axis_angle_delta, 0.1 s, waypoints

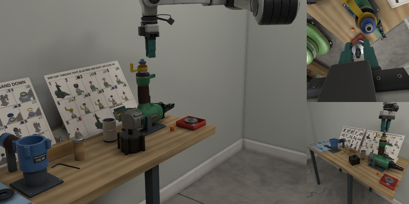R 870 71 332, -1 1 -100, 95 -32 -1, 25. Camera -342 912 555, 79 -55 -28, -58 -81 -3

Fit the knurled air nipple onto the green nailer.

position: 3.5 1.9 0.3; rotation: 0.00 -0.04 1.00 8.1; gripper: 0.1
